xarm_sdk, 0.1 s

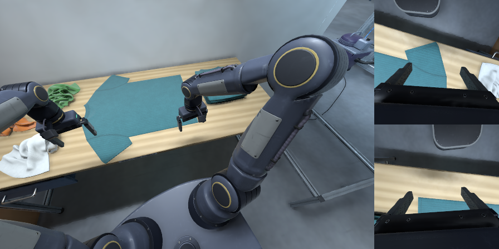R 385 -227 950, 0 0 -100, 0 100 0, 110. L 483 232 1013, 0 0 -100, 0 100 0, 110. Base. Head -26 54. Camera 40 -34 1503, 52 -25 -81, -44 -90 0
right.set_servo_cartesian([385.3, -227.1, 949.6, 179.9, -0.2, 180.0])
right.set_gripper_position(850)
left.set_servo_cartesian([483.1, 232.5, 1013.1, 179.9, -0.2, -180.0])
left.set_gripper_position(850)
base.move(0.0, 0.0, 0.0)
head.move(-25.9, 54.4)

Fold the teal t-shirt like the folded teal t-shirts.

right.set_servo_cartesian([384.2, -226.7, 950.2, 180.0, 0.0, 180.0])
left.set_servo_cartesian([482.1, 232.8, 1013.7, 180.0, -0.1, -180.0])
base.move(-7.6, 19.2, -3.8)
